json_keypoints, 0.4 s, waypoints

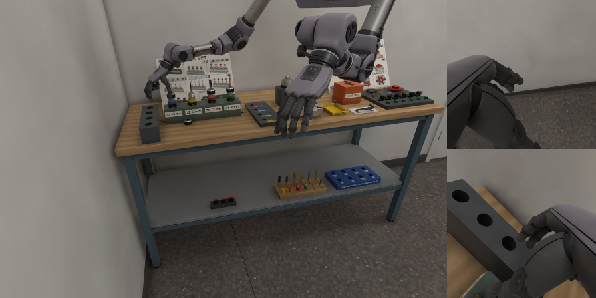R 513 -551 963, 1 2 -100, 96 -28 0, 72, tips 31 1 124, 24 89 126, 5 88 125, -11 40 66, -27 38 59. L 570 258 1087, 0 0 -100, -100 0 0, 96, tips 15 12 123, 26 -105 124, 5 -106 125, -16 -106 122, -40 -102 103. Base. Camera 1084 592 1357, -56 -67 -49, -75 66 -5
{"right": {"points": [512.5, -553.4, 1082.7, 469.1, -538.6, 962.6, 557.6, -564.2, 962.8], "thumb": [30.6, 1.3, 123.9], "index": [24.3, 88.6, 125.6], "middle": [5.0, 88.4, 124.9], "ring": [-11.3, 39.9, 65.8], "little": [-27.1, 37.9, 59.5]}, "left": {"points": [570.1, 257.2, 1206.7, 512.3, 257.5, 1086.6, 628.3, 257.5, 1086.8], "thumb": [15.0, 12.0, 123.1], "index": [25.9, -105.4, 124.4], "middle": [5.0, -106.2, 125.3], "ring": [-16.1, -106.3, 121.7], "little": [-39.7, -102.0, 103.2]}, "base": [0.0, 0.0, 0.000]}

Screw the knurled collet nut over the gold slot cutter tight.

{"right": {"points": [470.4, -553.8, 1083.6, 428.7, -541.8, 963.6, 512.3, -564.7, 963.6], "thumb": [12.6, 7.3, 123.5], "index": [24.5, 88.6, 125.6], "middle": [5.0, 88.6, 125.0], "ring": [-11.5, 39.9, 65.9], "little": [-27.4, 37.8, 59.6]}, "left": {"points": [568.9, 255.0, 1205.5, 510.9, 255.0, 1085.5, 626.9, 254.9, 1085.5]}}
